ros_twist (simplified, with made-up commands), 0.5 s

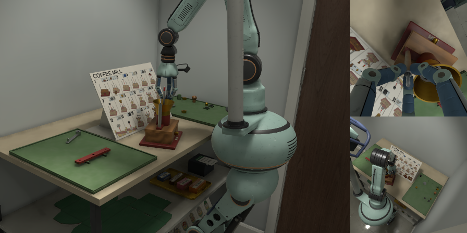R 282 99 178, -2 -1 -100, -40 91 0, 8, tips 0 -13 146, 10 5 147, -11 6 147. Base. Camera -533 1267 563, 52 -79 -32, -82 -56 6

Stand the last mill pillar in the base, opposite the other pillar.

twist: {linear: {x: 0.000, y: 0.000, z: 0.000}, angular: {x: 0.00, y: 0.00, z: 0.00}}
gripper: {position: 0.021}
thumb: {thumb_x: 0.000, thumb_y: -0.035, thumb_z: 0.011}
index: {index_x: 0.036, index_y: 0.027, index_z: 0.017}
middle: {middle_x: -0.033, middle_y: 0.020, middle_z: 0.011}
cmd_vel: {linear: {x: 0.000, y: 0.000}, angular: {z: 0.000}}
